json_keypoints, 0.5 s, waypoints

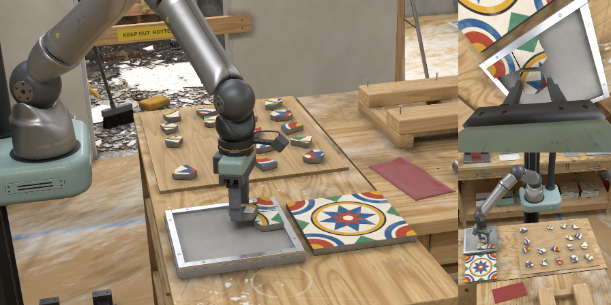R 428 -408 54, 0 0 -100, -42 -91 0, 51. Base. Camera 200 -1729 723, 15 91 -38, 98 -18 -5
{"arm": {"points": [427.7, -408.1, 173.7, 442.7, -376.2, 53.6, 412.7, -440.6, 53.8]}, "base": [0.0, 0.0, 0.000]}

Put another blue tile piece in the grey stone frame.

{"arm": {"points": [429.7, -407.4, 159.2, 442.3, -381.1, 39.1, 417.4, -434.5, 39.2]}}
